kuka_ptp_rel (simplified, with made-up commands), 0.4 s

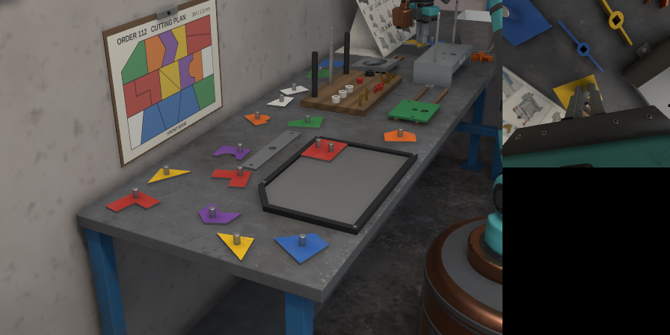R joints 63 22 84 0 74 -113, 433 -716 841, 0 1 -100, -77 64 1, 13. Base. Camera 187 1612 1465, 33 -84 -44, -94 -35 -4

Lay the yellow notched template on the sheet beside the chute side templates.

PTP_REL {A1 -1.07, A2 -2.36, A3 1.98, A4 0.00, A5 0.35, A6 1.07}
GRIP(0.0)
